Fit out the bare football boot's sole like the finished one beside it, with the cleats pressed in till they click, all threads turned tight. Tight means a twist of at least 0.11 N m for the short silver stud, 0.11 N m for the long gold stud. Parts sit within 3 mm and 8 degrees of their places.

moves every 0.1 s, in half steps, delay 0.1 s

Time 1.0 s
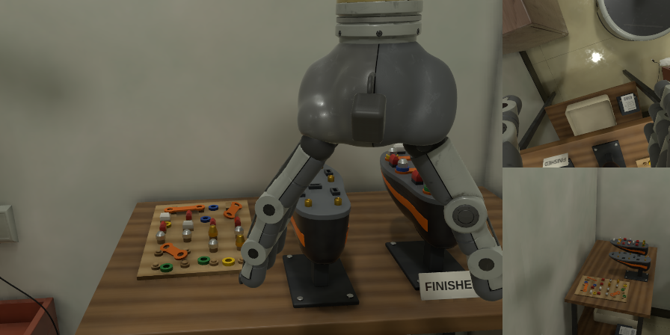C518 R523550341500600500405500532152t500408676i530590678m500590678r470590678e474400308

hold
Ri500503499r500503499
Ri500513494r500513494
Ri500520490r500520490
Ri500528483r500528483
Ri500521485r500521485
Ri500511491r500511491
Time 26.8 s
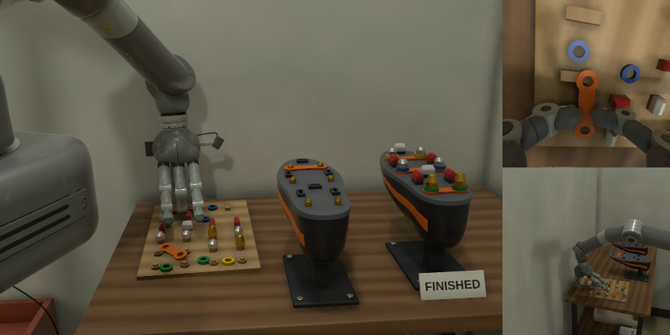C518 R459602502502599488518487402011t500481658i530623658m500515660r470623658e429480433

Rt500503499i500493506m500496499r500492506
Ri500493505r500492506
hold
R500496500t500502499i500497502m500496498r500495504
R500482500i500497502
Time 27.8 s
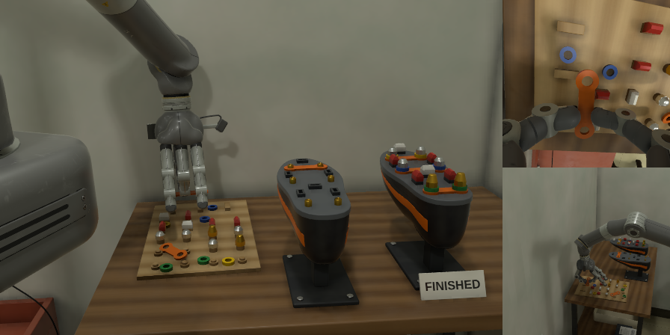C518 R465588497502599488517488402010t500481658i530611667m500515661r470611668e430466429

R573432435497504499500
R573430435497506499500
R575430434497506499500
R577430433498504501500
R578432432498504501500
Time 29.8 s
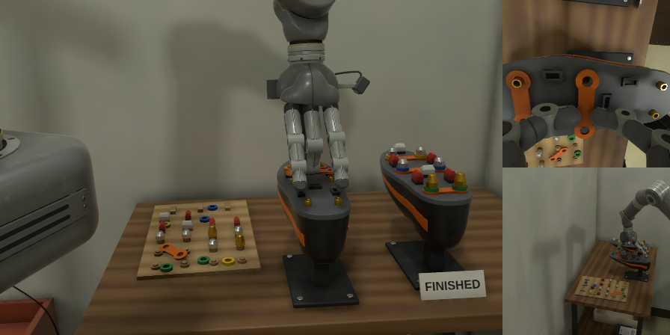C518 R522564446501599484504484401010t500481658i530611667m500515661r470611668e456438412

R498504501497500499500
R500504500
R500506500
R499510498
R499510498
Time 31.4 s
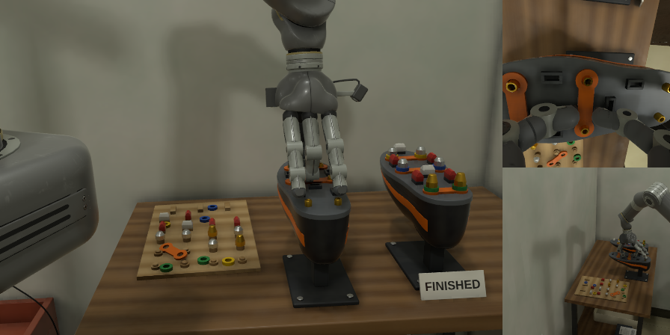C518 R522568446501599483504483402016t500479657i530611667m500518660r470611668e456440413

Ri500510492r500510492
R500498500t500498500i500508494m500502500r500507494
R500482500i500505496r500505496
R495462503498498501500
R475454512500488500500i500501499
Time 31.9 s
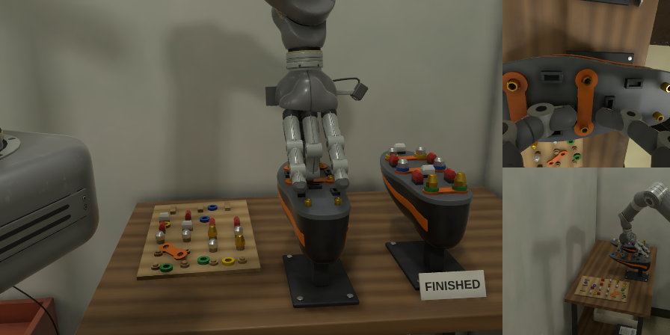C518 R522565446501598483504483402021t500477657i530624658m500521660r470623659e455438412

R450460526502474499500
R420466546503458501500
R400476558504446502500
R391492563505440501500
R390510561505438504500e468486488
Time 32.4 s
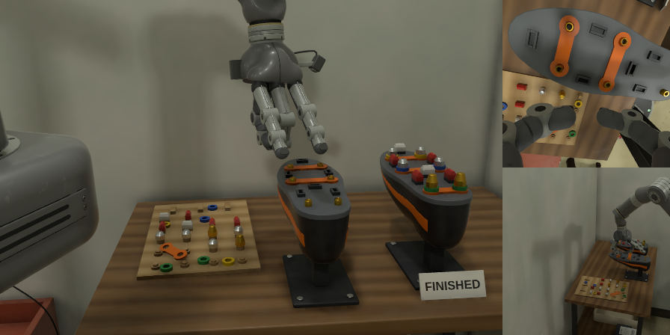C518 R503556457506599487539486409022t500476658i530624657m500522661r470624657e442430407

R397538557505438504500
R406562554505440504500
R410576552503442505500
R412578551504442507500
R413580550504442507500
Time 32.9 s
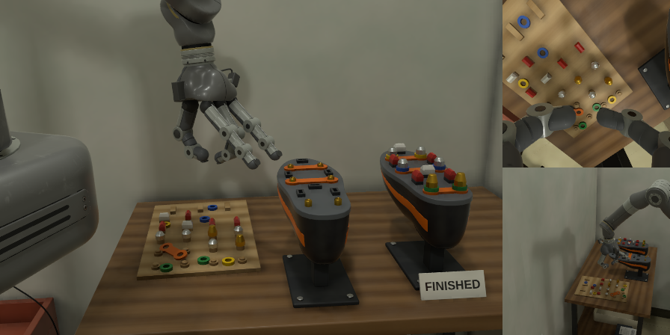C518 R473572474507600495587491451022t500476658i530624657m500522661r470624657e438436412

R415578549504444507500
R420572546504448507500
R432566539503456505500
R458554524502472503500
R485540511
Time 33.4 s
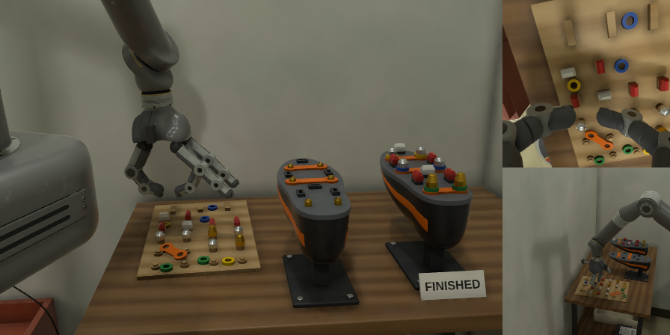C518 R454590485504600498600496491022t500476658i530624657m500522661r470624657e436449421

R499522503503498501500
hold
hold
hold
hold
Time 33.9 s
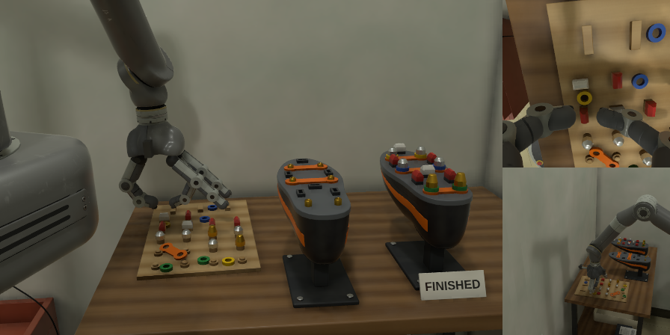C518 R453594486504600500600496494022t500476658i530624657m500522661r470624657e436450422

hold
R501512497
R501526497499502503500
R500536500
R501536502
R500530500
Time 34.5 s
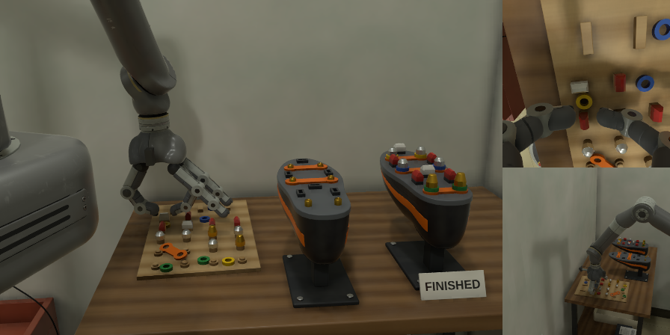C518 R453600485503600499600497493022t500476658i530624657m500522661r470624657e437455425

R500518500
R499510498
hold
hold
Rt500504500m500495499
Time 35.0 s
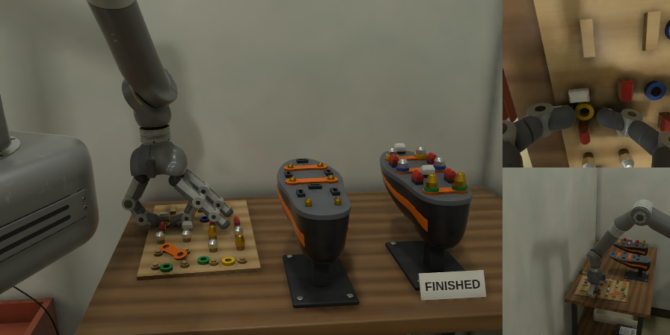C518 R453603485503600499600497493022t500476658i530624657m500522661r470624657e437457426

Rt500505500
Rm500495500
Rt500504500m500495500
Rt500499500m500499500
Rt500500499i500496504m500497498r500497503
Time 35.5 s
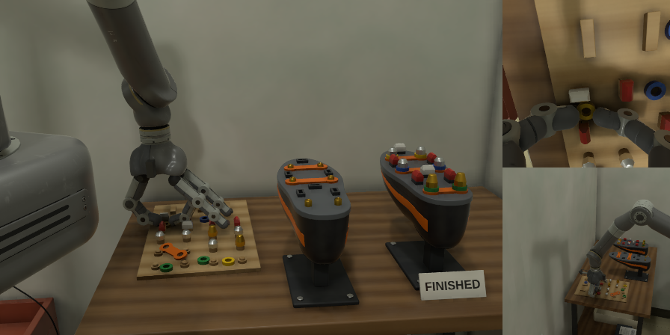C518 R453603485503600499600497493014t500480658i530624657m500517661r470624657e437457426

Ri500493506r500495505
Rt500502499i500493506m500496498r500494505
Rm500497499
Ri500496503r500498501
Rr500501499
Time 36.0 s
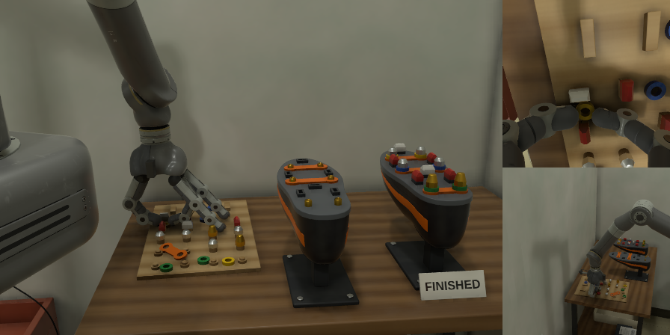C518 R453603485503600499600497493014t500480658i530617664m500517660r470614666e437457426

R500496500i500497502
R500482500i500497502
R502464499
R513446495i500497502
R527432491
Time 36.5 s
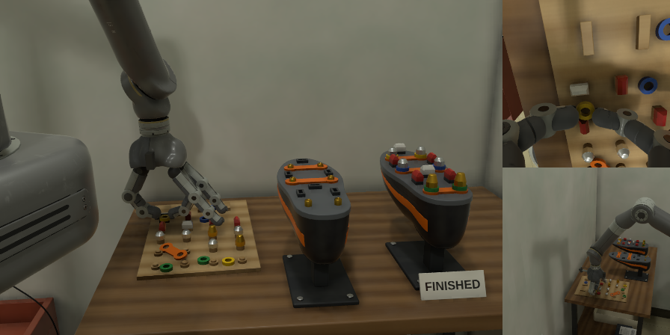C518 R454596485503600500600497493014t500480658i530613666m500517660r470613667e437452423

R547420485
R564412479
R574406476
R576406475e539442452
R577410474498498501500
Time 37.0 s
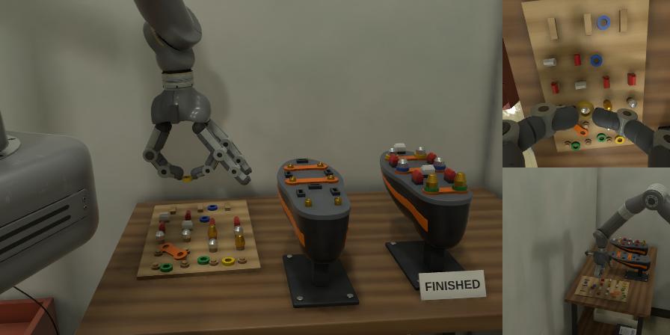C518 R471572480503600500600497493014t500480658i530611667m500517660r470613667e446435411

R582420471
R597442467
R608466463
R614488462
R614502462
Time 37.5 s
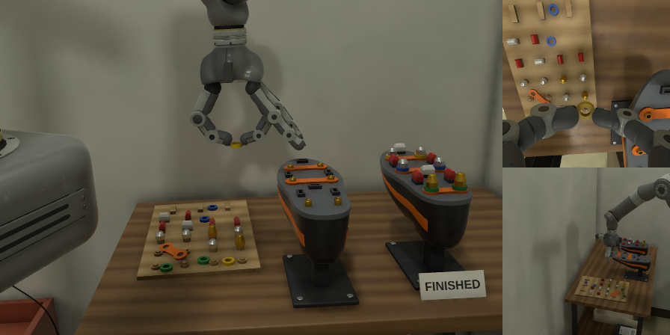C518 R498558470502600500600498494014t500480658i530611667m500517660r470613667e458429402

R602510464499500498500
R583514473
R548522484
R518528494
R502520499
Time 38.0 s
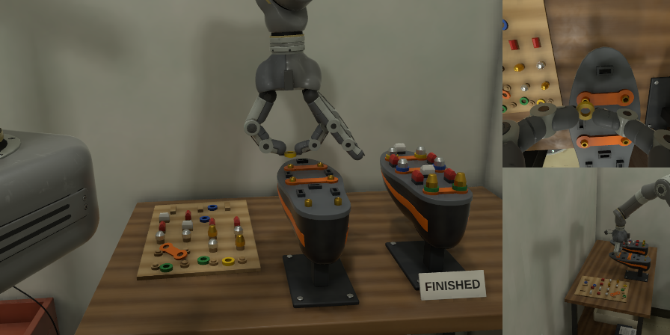C518 R517564464502600499600498494014t500480658i530611667m500517660r470613667e467433403

hold
hold
hold
R498506501501500502500
R498512501
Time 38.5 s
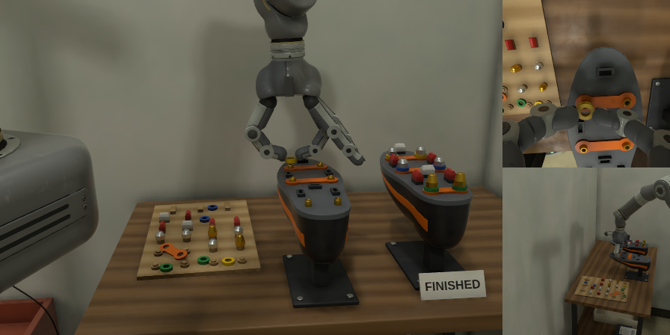C518 R516565464502600500600498494014t500480658i530611667m500517660r470613667e468433403

R498512501
R498510501
hold
hold
hold
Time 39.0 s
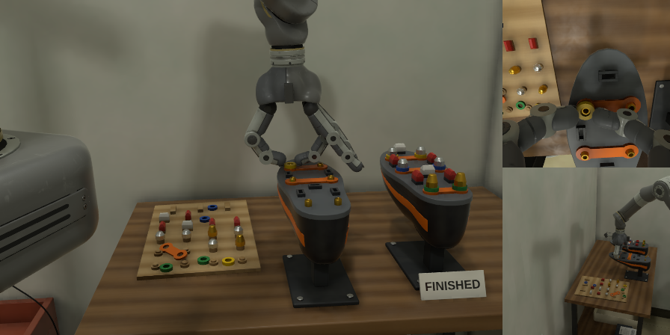C518 R516567464502600500600498494014t500480658i530611667m500517660r470613667e468434404

Rt500501499m500498499r500502499
Rt500500499m500499500r500501500
Rt500498500m500502500
Rt500497500m500503500
Ri500502498m500505500r500502499
Ri500508494r500507495
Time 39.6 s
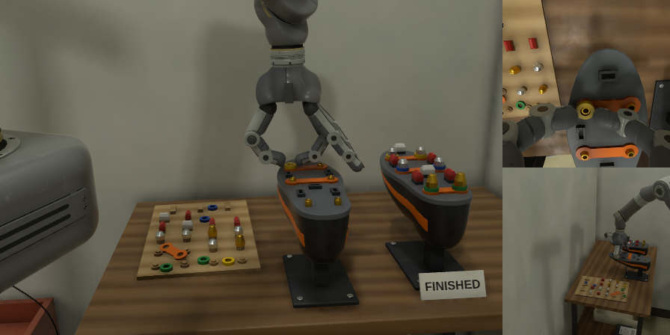C518 R516566464502600500600498494017t500478658i530611667m500519660r470613667e468434404

Ri500510492r500507494
Ri500509493r500508493
R500490500i500506495r500505496
R500472500i500504497
R490460510500504500500r500505496
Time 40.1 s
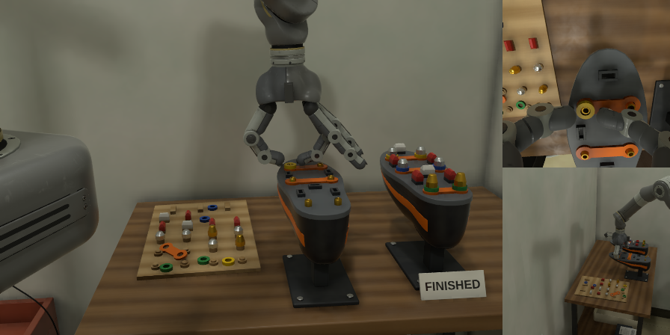C518 R516565464502600500600498494022t500477657i530622659m500522660r470621661e468433403

R471462530500514500500r500503497
R449474555500526500500
R428486579500538500500r500502498
R414496591500544500500r500504496
R412502595499546498500
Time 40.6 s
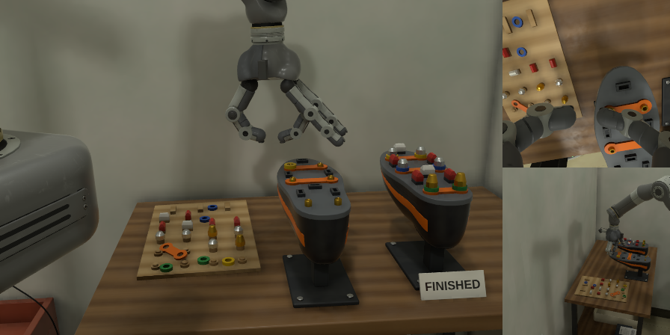C518 R503557478502600500596498471022t500477658i530624657m500522660r470622660e457435409

R417520589499546498500
R424552581500548500500
R437582566500550500500r500503497
R450602554502548499500
R459606545502544499500
